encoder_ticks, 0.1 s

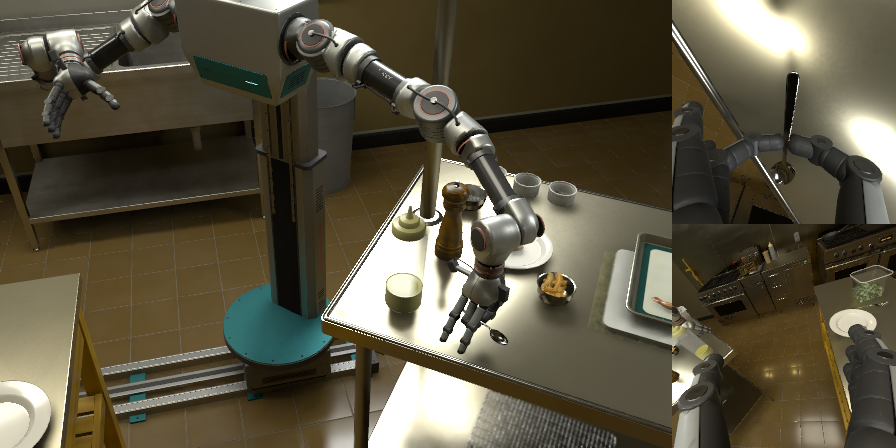R joints 50 37 -32 115 -109 59 -77, 568 -53 379, 52 78 -36, 76 -61 -23, 126, tips 0 -75 145, 23 74 147, 0 74 147, -23 74 147. L joints 48 81 -81 31 -62 65 107, 362 866 47, 5 3 -100, -96 29 -4, 2, tips 0 12 128, 23 -87 141, 0 -7 131, -23 -82 144. Torso joints 892. Base. Camera 1361 1159 1058, -67 -44 -60, -55 83 0
2615,2469,1680,3357,810,2719,1166,126,0,-75,145,23,74,147,0,74,147,-23,74,147,2597,2966,1121,2403,1338,2789,3268,2,0,12,128,23,-87,141,0,-7,131,-23,-82,144,892,0,0,2048

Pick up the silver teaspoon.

2614,2470,1681,3357,811,2718,1166,126,0,-75,145,23,74,147,0,74,147,-23,74,147,2626,2965,1126,2400,1311,2820,3254,0,0,8,126,23,-86,141,0,0,127,-23,-83,143,892,0,0,2048
